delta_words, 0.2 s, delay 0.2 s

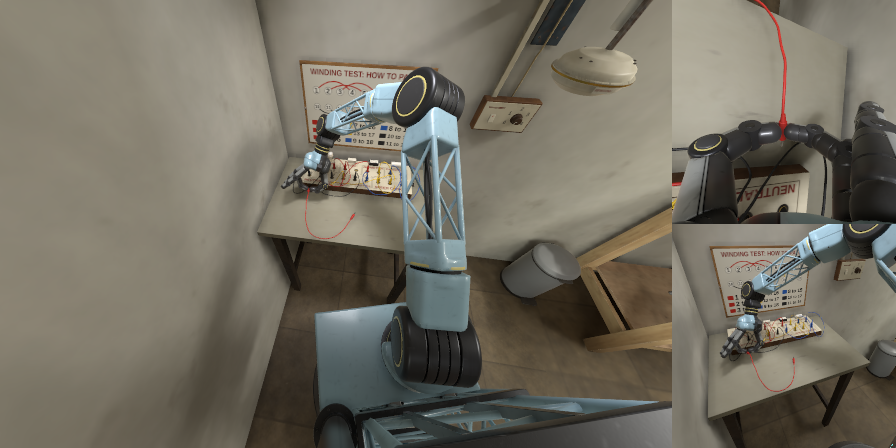R -126 721 708, -36 84 -41, -93 -36 8, 2, tips 0 -15 157, 30 104 173, 0 10 160, -30 99 175. Base. Camera 787, 0 81 59, 100 0 0

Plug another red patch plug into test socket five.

R right 8 down 31 away 35 tipnear 1 cw 3 tipright 2 close 2t500513492i500504497m500479486r500500500
